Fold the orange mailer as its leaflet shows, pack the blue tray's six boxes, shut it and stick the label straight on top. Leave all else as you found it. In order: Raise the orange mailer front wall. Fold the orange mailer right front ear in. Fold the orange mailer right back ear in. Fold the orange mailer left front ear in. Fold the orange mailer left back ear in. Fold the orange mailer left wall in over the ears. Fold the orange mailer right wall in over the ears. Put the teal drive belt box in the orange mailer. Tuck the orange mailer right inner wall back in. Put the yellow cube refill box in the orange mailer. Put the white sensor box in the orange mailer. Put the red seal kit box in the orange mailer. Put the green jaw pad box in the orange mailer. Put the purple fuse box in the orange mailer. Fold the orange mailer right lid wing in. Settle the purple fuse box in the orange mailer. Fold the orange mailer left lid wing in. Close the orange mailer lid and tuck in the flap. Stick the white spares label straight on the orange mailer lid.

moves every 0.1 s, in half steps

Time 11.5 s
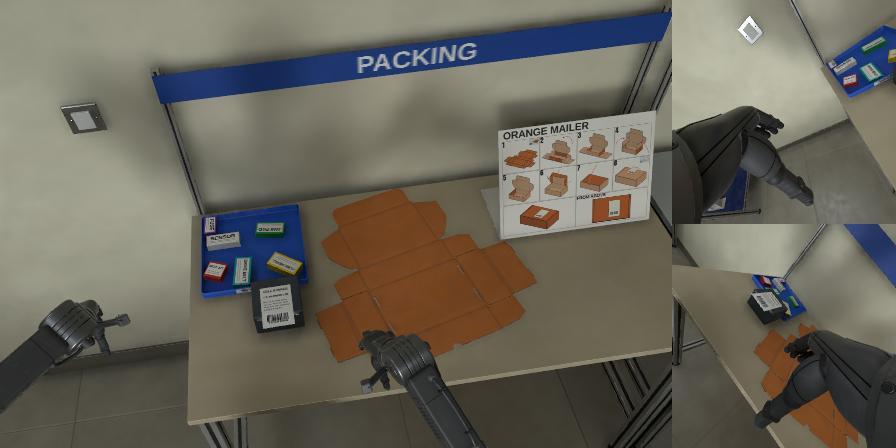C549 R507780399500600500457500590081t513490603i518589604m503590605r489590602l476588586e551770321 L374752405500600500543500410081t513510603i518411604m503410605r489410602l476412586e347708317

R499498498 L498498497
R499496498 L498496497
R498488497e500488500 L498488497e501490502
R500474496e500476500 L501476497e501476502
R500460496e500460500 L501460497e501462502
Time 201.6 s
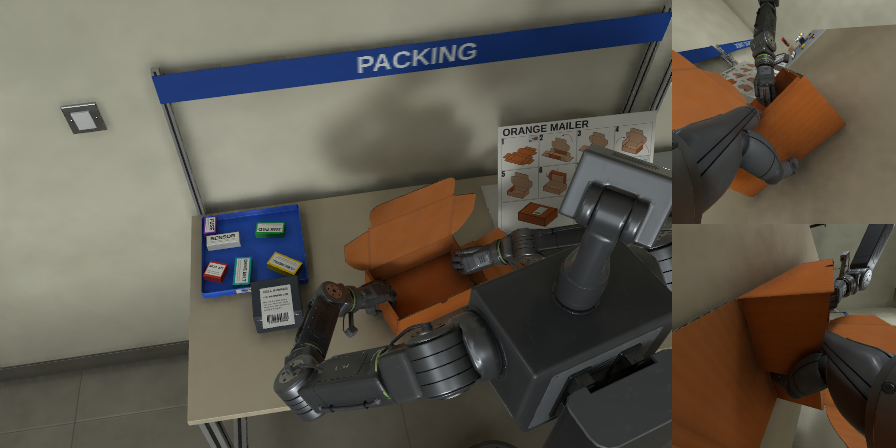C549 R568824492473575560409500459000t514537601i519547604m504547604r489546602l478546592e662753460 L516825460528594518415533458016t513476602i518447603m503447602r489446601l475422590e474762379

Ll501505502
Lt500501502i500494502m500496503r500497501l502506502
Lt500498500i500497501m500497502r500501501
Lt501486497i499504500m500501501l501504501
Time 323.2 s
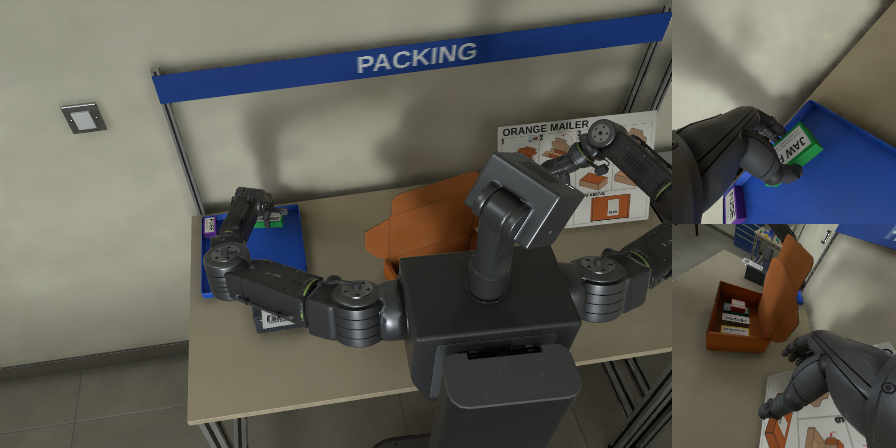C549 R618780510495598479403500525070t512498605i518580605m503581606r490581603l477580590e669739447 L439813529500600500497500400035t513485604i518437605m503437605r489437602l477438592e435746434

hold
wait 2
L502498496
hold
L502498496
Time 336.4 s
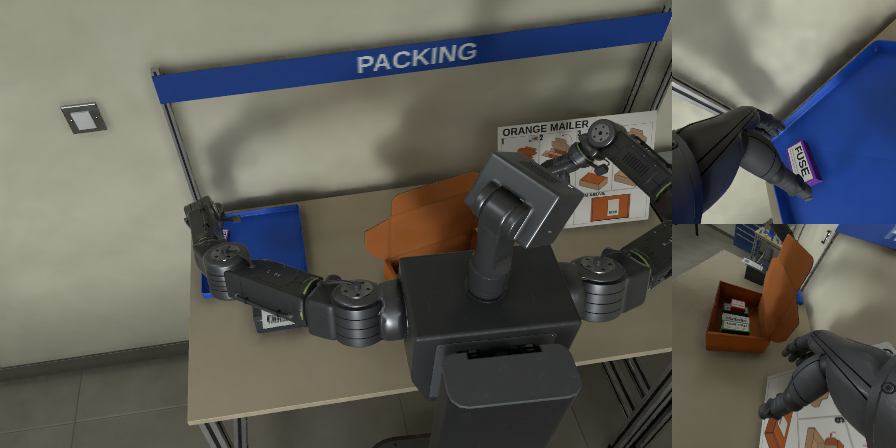C549 R618780510495598479403500525070t512498605i518580605m503581606r490581603l477580590e669739447 L407814522500600500513500401079t513507604i518415605m504415606r490414602l477415587e435745434

L501500497500510500500t500499500r500501500
L501502497500520500500t500495501i500503501m500501500r500502500l500502501
L501504497500526500500t500498500i500502500l500499500
L501508495500526500500t500497501i500502500l500501501
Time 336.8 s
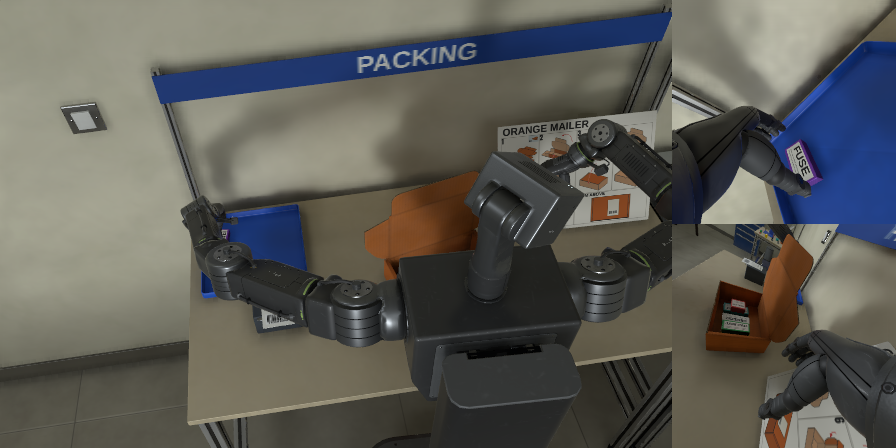C549 R618780510495598479403500525070t512498605i518580605m503581606r490581603l477580590e669739447 L407815522500600500504500400074t513503605i518417606m504416606r490416602l477415588e437747436

L501518495500518500500t500492501i500504500m500502500
L501532497t500499500i500499500m500500499
L502542499t500495501i500502501m500501500
L501544497t500505499i500498500
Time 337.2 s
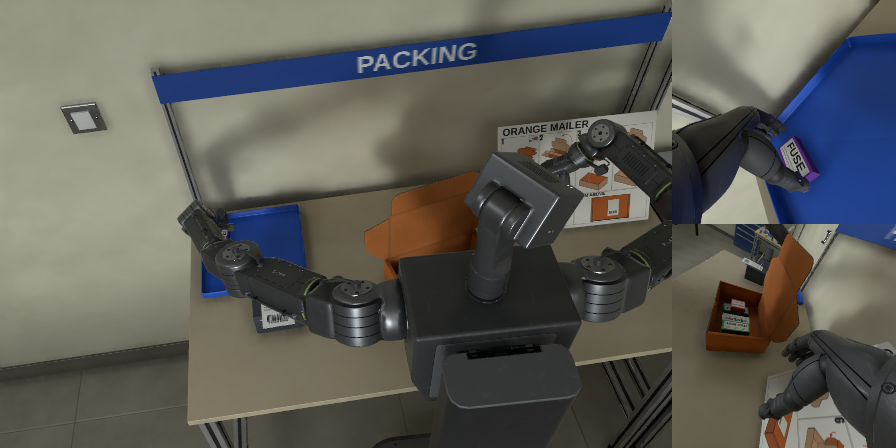C549 R618780510495598479403500525070t512498605i518580605m503581606r490581603l477580590e669739447 L407820522501600500496500400070t513500606i518418606m504417605r490416602l477416588e441751440

L502530496i500499499
L502516496i500498499
hold
Lt500499500i500502500m500502500r500502500l500501500
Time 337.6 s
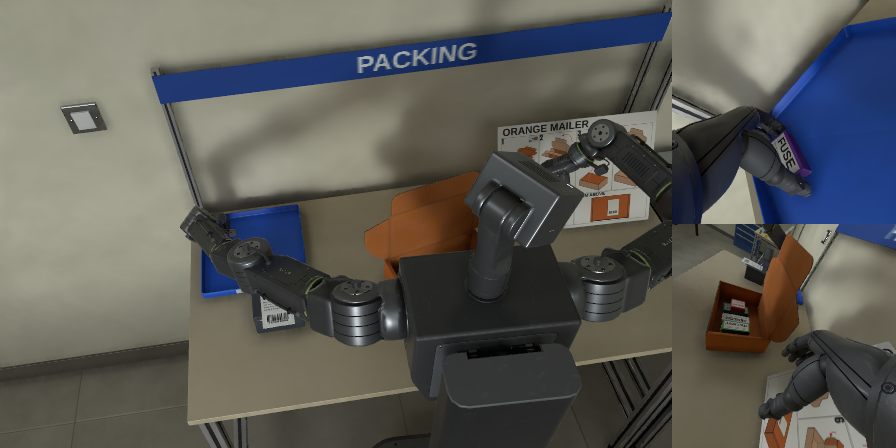C549 R618780511495598479403500525070t512498605i518580605m503581606r490581603l477580590e669739447 L407824522500600500496500400074t513504605i518417605m504417605r490416602l477416588e446754444

Li500502500m500501500r500503500l500502501
Lt500493501i500504501m500502500l500502501
Lt500501500i499500500m499500500l499500500
Lt500496500i500503500m500502500l500501500
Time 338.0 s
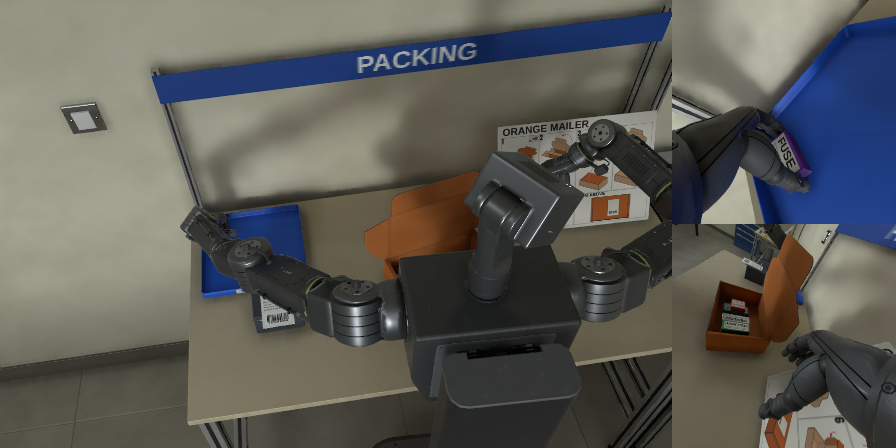C549 R618780511495598479403500525070t512498605i518580605m503581606r490581603l477580590e669739447 L407824522500600500496500400068t513501605i517420606m503419605r490419602l477418589e446754444

Lt500502499i500499500m500501500l500499500
Lt500499500i501500500l500500501
Lt500493501i500504501m500503500
Lt500499500i500501500m500502500r500502500l500499500
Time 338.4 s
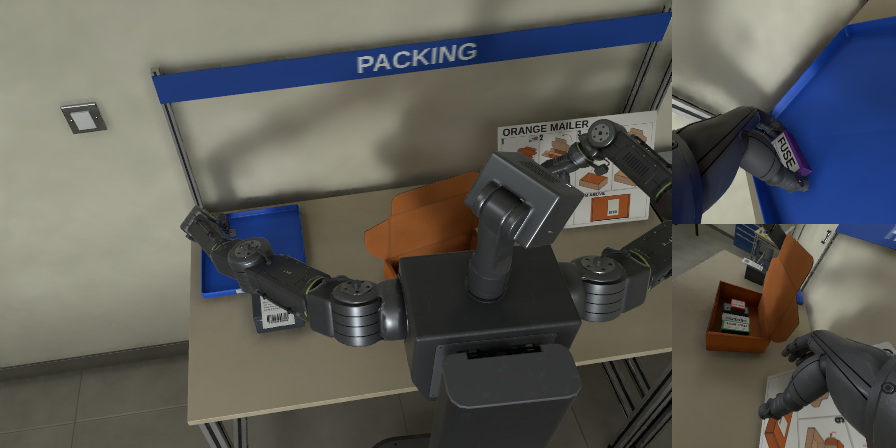C549 R618780510495598479403500525070t512498605i518580605m503581606r490581603l477580590e669739447 L407824522500600500496500400062t513497606i518423606m503421605r490419602l477420590e446754444

Lt500501500i500498500m500500499r500503500l500502501
Lt500498500i500500499m500501500
Lt500503499i500499499m500501500
Lt500498500i499500500m500502500
Lt500503499i500501500m500501500
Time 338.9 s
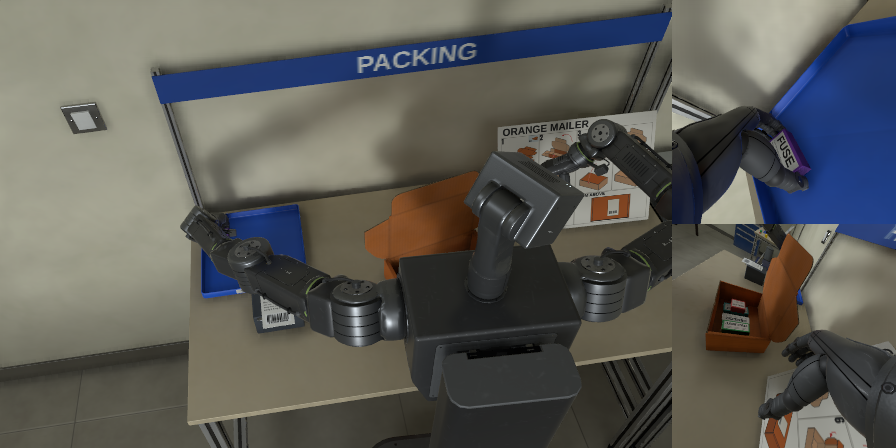C549 R618780510495598479403500525070t512498605i518580605m503581606r490581603l477580590e669739447 L407824522500600500496500400063t513498605i517422606m503423605r490422602l477421590e446754444

Lt500499500r500503500l500502501
Lt500495500i500505500m500502500
Lt500498500i500502500
Lt500497500
Lt500492500i500504500m500503500r500505500l500504501
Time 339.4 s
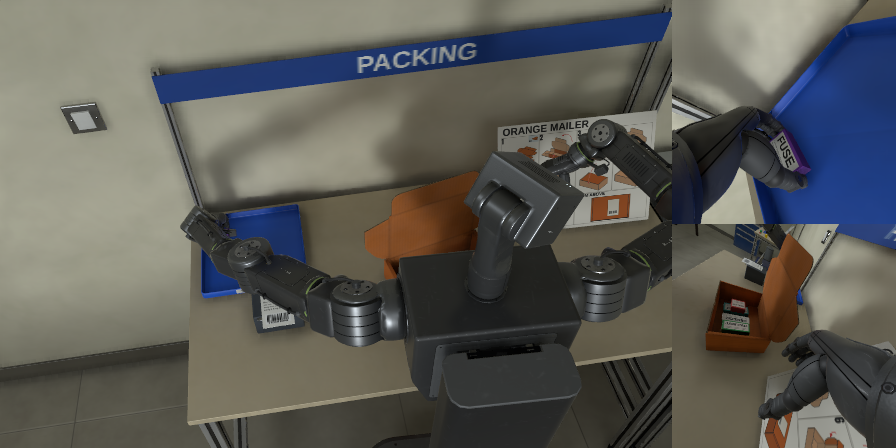C549 R618780510495598479403500525070t512498605i518580605m503581606r490581603l477580590e669739447 L407824522500600500496500400059t513496605i518425606m503425605r490425602l477423591e446754444

Lt500486500i500507500m500504500
Lr500502500
Lt500486499i500508500m500505500l500503500
hold
Lr500502500
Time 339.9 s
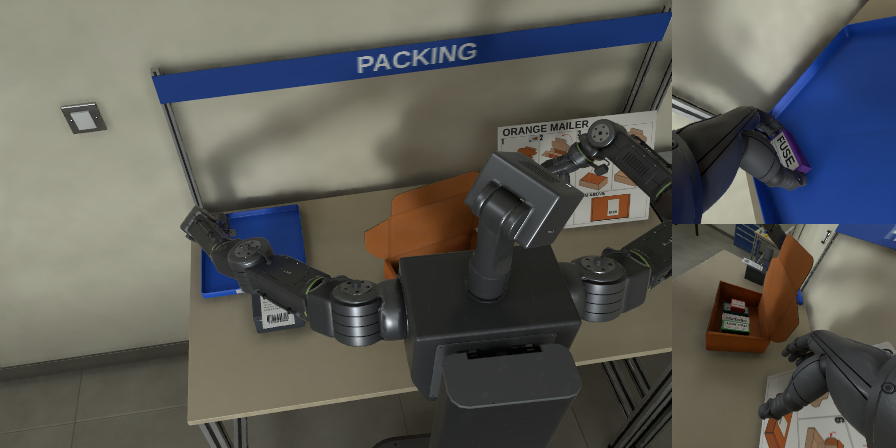C549 R618780510495598479403500525070t512498605i518580605m503581606r490581603l477580590e669739447 L407824522500600500496500400056t513494605i518426605m503426605r490426602l477429592e446754444

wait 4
L502496496
L501484497
L501470497
L501446497
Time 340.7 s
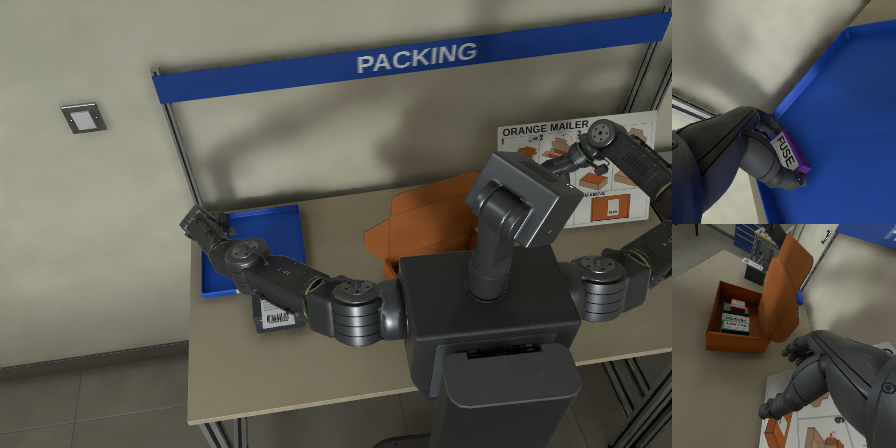C549 R618780511495598479403500525070t512498605i518580605m503581606r490581603l477580590e669739447 L406822522500600500496500400056t513494605i518426605m503426605r490426602l477429592e444753442

L502432496e454452462
L503444494
L503468494
hold
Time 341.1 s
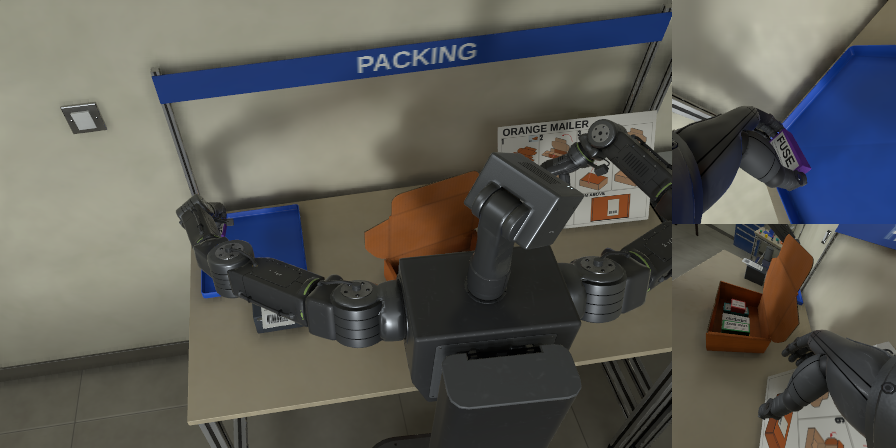C549 R618780510495598479403500525070t512498605i518580605m503581606r490581603l477580590e669739447 L407813522500600500496500400056t513494605i518426605m503426605r490426602l477429592e437746437

hold
hold
R501498497
R501488497e499488503 L501488497e506492506
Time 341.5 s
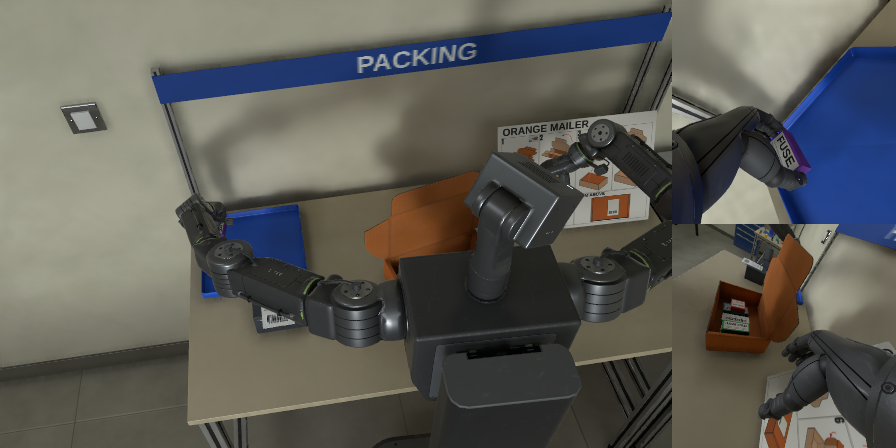C549 R618780511495598479403500525070t512498605i518580605m503581606r490581603l477580590e669739447 L407813522500600500496500400056t513494605i518426605m503426605r490426602l477429592e437746437

R501474497e499472503 L501472497t499487499m500505499e506476506
R501454497e498456504 L502454499e503458505
R501442497e498452504 L502440496e499450498
R501440497e498450504 L502438496e499448498
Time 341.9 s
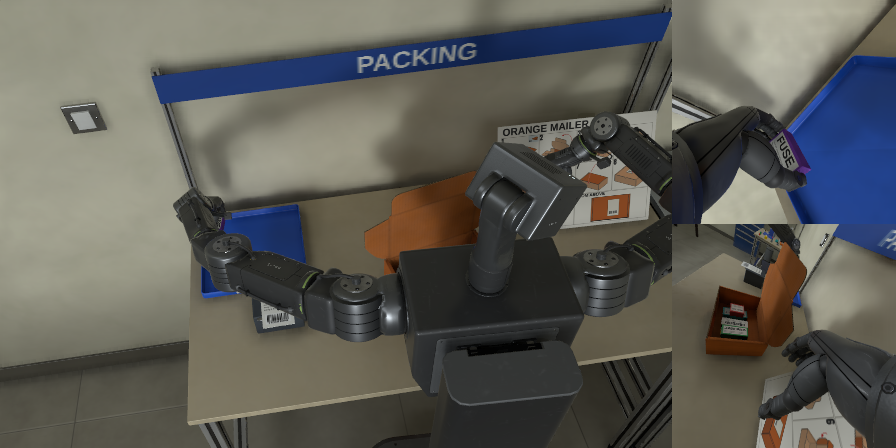C549 R618774511495598479403500525070t512498605i518580605m503581606r490581603l477580590e669733447 L407807522500600500496500400056t513494605i518426605m503426605r490426602l477429592e437740436

R501444497e498450504 L502442496e501448502
R501450497e498450504 L501450497e504452507
R501460497e498456504 L501460497e508458509
Re498470504 L501476497e510474508
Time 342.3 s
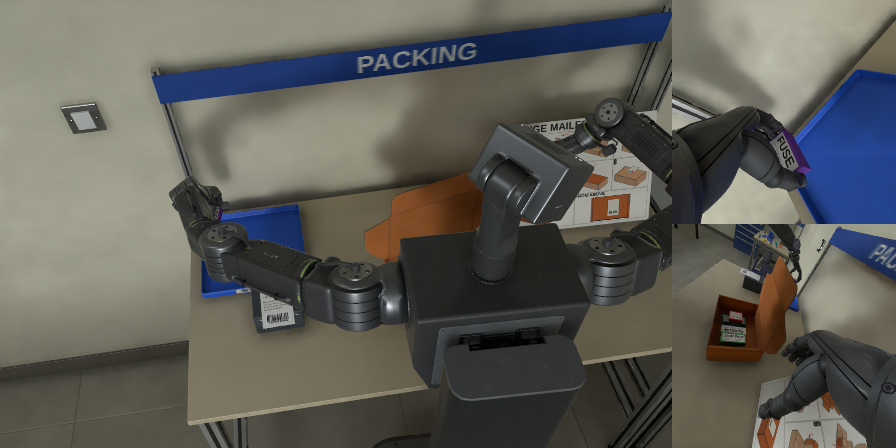C549 R618764510495598479403500525070t512498605i518580605m503581606r490581603l477580590e669724447 L407797522500600500496500400056t513494605i518426605m503426605r490426602l477429592e436731436

hold
hold
hold
hold
hold
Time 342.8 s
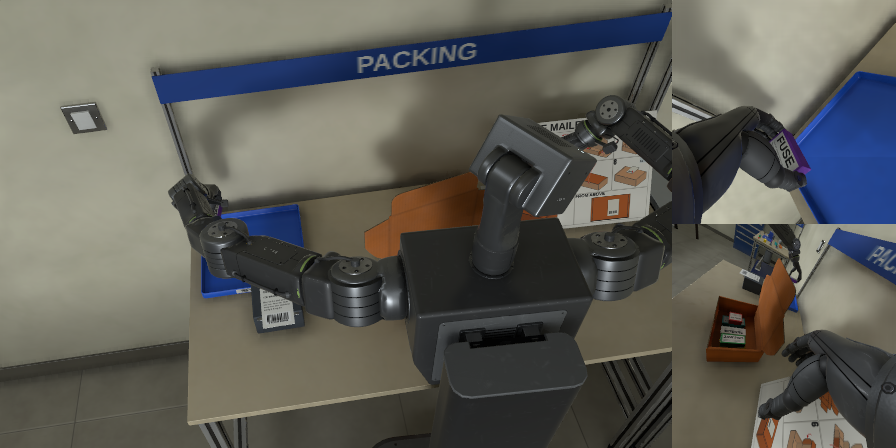C549 R618764510495598479403500525070t512498605i518580605m503581606r490581603l477580590e669722447 L407797522500600500496500400056t513494605i518426605m503426605r490426602l477429592e437730437

B499496504
B494486515
B489472530
B484459544
